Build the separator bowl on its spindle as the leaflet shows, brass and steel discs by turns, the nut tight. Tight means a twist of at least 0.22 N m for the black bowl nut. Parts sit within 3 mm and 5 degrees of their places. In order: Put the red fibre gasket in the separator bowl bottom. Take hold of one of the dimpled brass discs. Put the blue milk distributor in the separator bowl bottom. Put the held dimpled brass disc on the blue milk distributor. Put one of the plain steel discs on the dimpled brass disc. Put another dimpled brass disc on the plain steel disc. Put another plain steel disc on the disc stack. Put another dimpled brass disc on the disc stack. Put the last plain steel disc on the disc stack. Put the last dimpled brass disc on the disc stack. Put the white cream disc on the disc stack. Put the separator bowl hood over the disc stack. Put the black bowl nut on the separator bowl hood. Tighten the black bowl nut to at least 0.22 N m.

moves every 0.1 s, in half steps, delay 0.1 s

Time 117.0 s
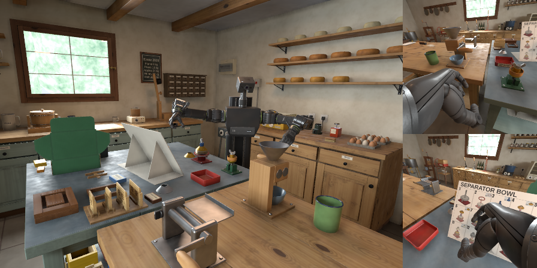C512 R470566591541581459430500429025t513513590i513565591m505537562r491534555l482533550e461552696 L616586578444581518530500595025t513487590i514434591m505463562r492466555l482467550e689563653

B534533499
B527527499
B519520500
B512512500
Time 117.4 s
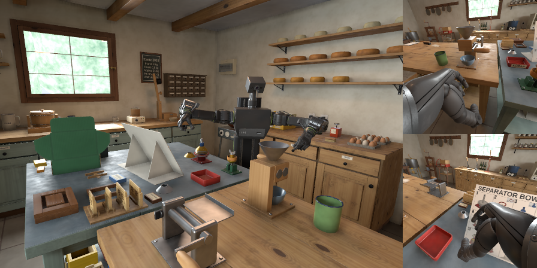C512 R486566573541581459429500429025t513513590i513565591m505537562r491534555l482533550e475552681 L632586560444581518530500595025t513487590i514434591m505463562r492466555l482467550e703563638

hold
hold
hold
hold
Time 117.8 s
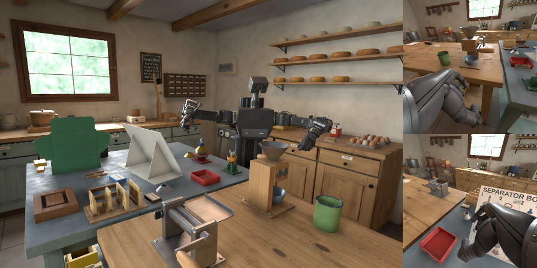C512 R489566570541581458429500429025t513513590i513565591m505537562r491534555l482533550e478552678 L635586557444581518530500595025t513487590i514434591m505463562r492466555l482467550e706563635

hold
hold
hold
hold
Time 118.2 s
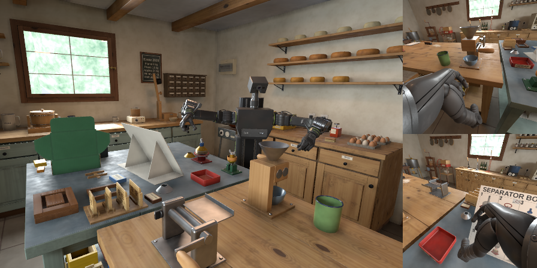C512 R488566570541581459429500429025t513513590i513565591m505537562r491534555l482533550e478552678 L635586557444581518530500595025t513487590i514434591m505463562r492466555l482467550e706563635

B501501500
B506504500
B514510500
B523516499
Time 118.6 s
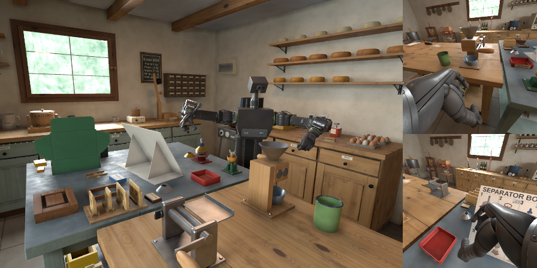C512 R489566570541581458429500429025t513513590i513565591m505537562r491534555l482533550e478552677 L635586556444581517530500595025t513487590i514434591m505463562r492466555l482467550e706563634

B532522499
B539528499
B545532499
B549535498
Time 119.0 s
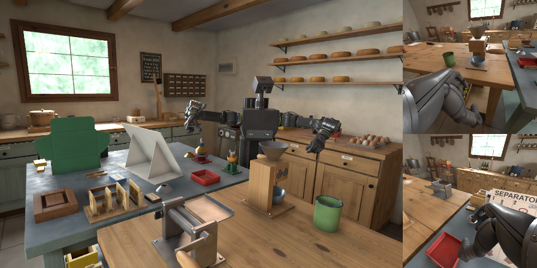C512 R496566558541581458429500429025t513513590i513565591m505537562r491534555l482533550e487552663 L642586545444581518530500595025t513487590i514434591m505463562r492466555l482467550e715563620

B552537498
B554538498
B555538499
B553537499
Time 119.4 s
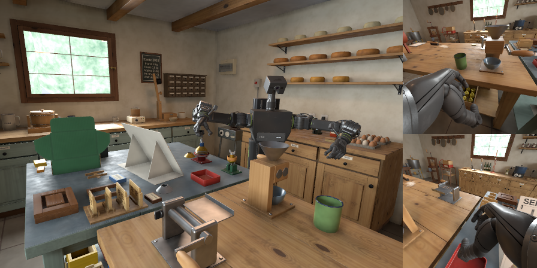C512 R511566534541581458429500430025t513513590i513565591m505537562r491534555l482533550e501552641 L657586519444581518531500595025t513487590i514434591m505463562r492466555l482467550e729563596

B550535498
B545532498
B539528499
B532523499
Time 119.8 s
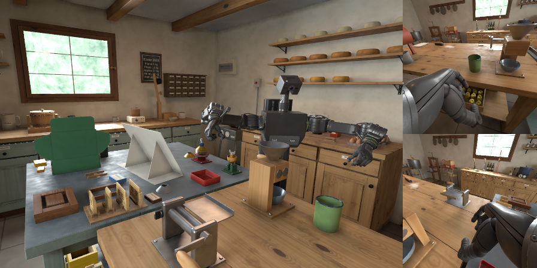C512 R525566511541581458429500430025t513513590i513565591m505537562r491534555l482533550e515552620 L671586496444581519531500595025t513487590i514434591m505463562r492466555l482467550e743563573

B524518499
B516511500
B507505500
hold
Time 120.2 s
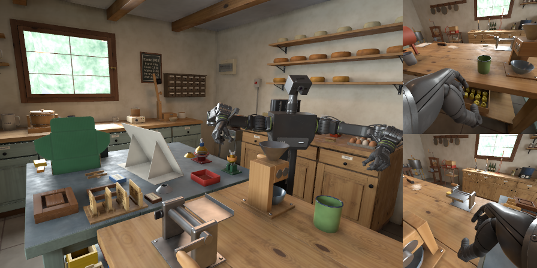C512 R533566500540581458428500430025t513513590i513565591m505537562r491534555l482533550e523552609 L679586485444581519531500595025t513487590i514434591m505463562r492466555l482467550e751563562

hold
hold
hold
hold
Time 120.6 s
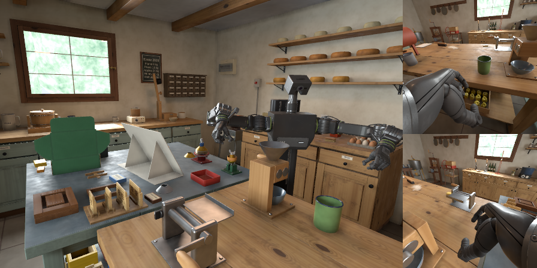C512 R532566501541581458428500430025t513513590i513565591m505537562r491534555l482533550e523552608 L678586485444581518531500595025t513487590i514434591m505463562r492466555l482467550e751563561

hold
hold
hold
hold
